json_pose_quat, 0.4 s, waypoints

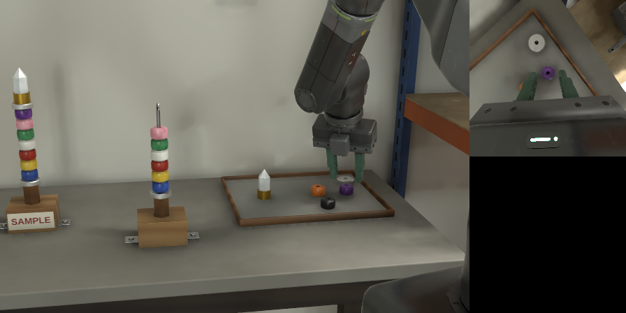R 687 -188 51, 25 -26 -93, -73 -68 0, 39. Camera -311 465 465, 88 -37 -31, -38 -92 0
{"arm": {"position": [0.687, -0.188, 0.051], "rotation": [0.072, 0.902, -0.391, 0.170], "gripper": 0.039}}

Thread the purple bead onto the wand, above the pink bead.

{"arm": {"position": [0.691, -0.192, 0.025], "rotation": [0.071, 0.902, -0.391, 0.170]}}
